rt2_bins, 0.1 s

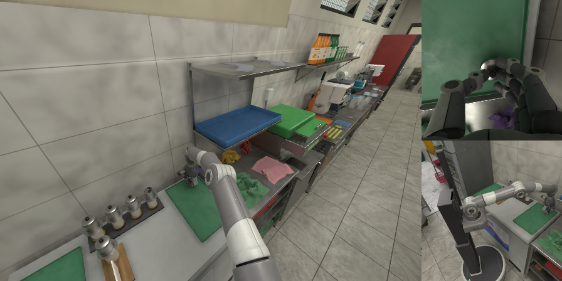R 831 111 51, 9 3 -100, 94 32 10, 13, tips 0 -17 174, 30 16 177, 0 19 178, -30 16 177. Base. Camera 28 139 901, 83 -17 -54, -20 -98 0

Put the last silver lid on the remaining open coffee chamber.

0 128 128 132 128 128 128 255 128 128 128 128 128 128 128 128 128 128 127 128 128 128 128
